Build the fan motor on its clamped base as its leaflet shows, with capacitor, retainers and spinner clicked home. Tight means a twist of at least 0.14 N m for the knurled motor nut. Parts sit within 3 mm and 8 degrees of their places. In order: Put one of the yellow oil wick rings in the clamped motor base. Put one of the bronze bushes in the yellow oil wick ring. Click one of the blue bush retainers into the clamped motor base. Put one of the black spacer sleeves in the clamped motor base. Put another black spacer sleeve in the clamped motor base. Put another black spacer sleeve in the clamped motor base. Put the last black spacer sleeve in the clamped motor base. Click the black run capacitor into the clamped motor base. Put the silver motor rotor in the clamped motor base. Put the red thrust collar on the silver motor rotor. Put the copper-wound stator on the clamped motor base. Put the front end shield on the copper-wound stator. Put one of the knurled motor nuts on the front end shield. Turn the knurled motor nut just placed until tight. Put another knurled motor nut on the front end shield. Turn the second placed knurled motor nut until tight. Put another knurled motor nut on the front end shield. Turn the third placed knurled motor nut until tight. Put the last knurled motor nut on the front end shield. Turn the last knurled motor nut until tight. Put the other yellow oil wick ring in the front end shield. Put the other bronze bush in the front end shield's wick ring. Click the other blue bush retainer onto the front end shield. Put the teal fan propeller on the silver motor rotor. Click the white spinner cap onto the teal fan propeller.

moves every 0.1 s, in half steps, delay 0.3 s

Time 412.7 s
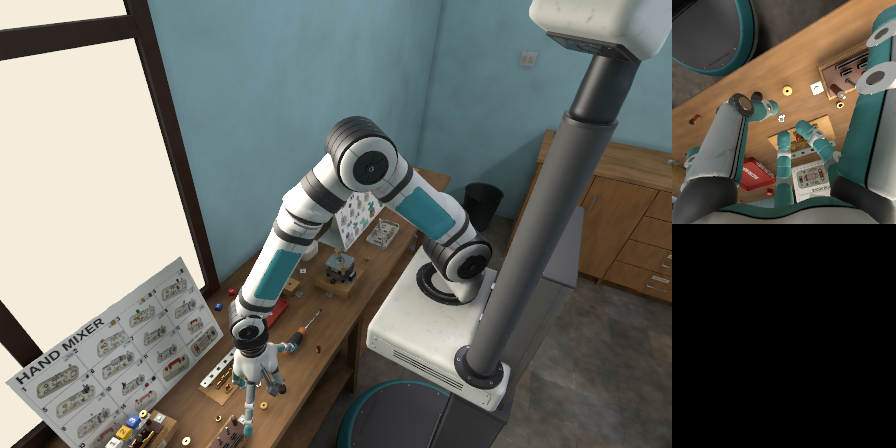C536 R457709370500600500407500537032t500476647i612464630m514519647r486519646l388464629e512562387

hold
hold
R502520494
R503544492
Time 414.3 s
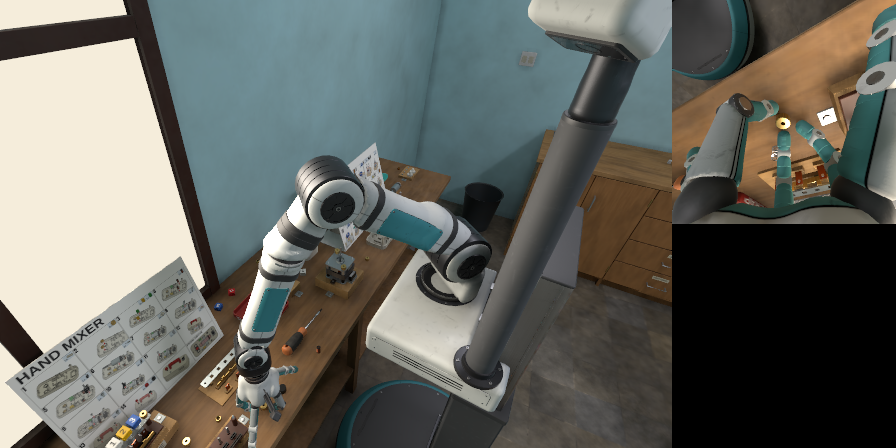C536 R457732368500600500407500536032t500476647i612464630m514519647r486519646l388464629e499577382

Rt500505500m497496500r503496500
Rt500505500m497496500
Rt500506500m497496500r503496500
Rt500505500m497496500r503496500
Rt500506500m497496500r503496500
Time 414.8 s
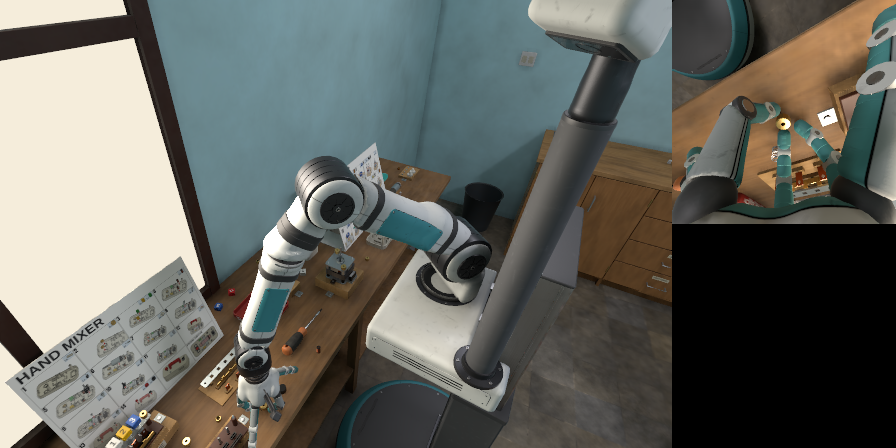C536 R457732368500600500407500536025t500480647i612464630m512517647r488517647l388464629e499577382

Rt500506500m497495500r503496500
Rt500502499m499498499r501498499
Rt500505496i497501503m497496497r503496497l503501503
Ri494502505l505501505
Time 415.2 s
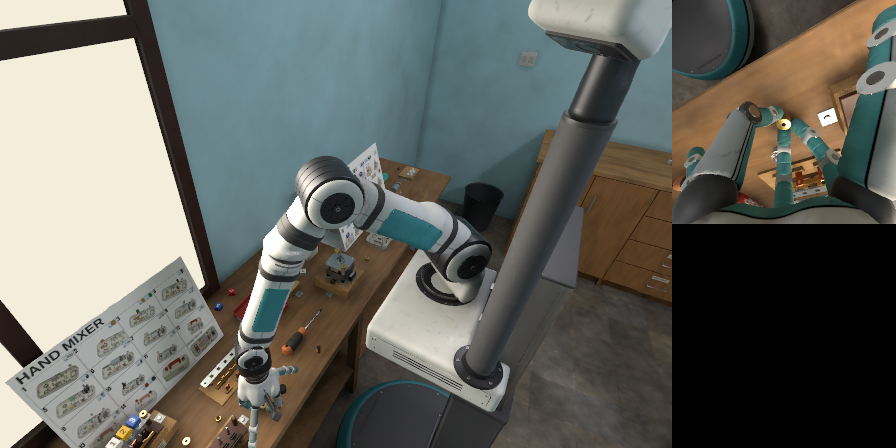C536 R457732368500600500407500536016t500485648i612464630m510513647r490513647l388464629e499577382

Rl506502505
Ri494502505r502497498l506502505
Ri494502505l505502504
Ri494502504r503497498l506502504
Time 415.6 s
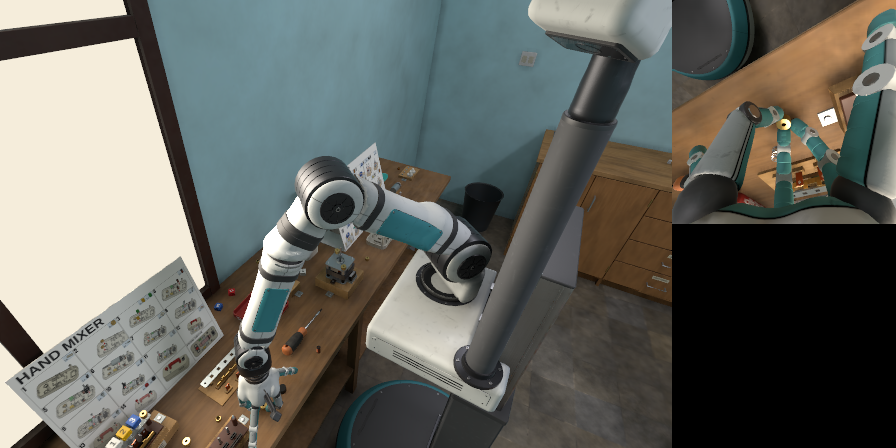C536 R457732368500600500407500536015t500485647i608465633m509512647r491513647l390464632e499577382

hold
R502492501t500504498i496501502l504501503
R502484501i497501502l503501502
R502478501
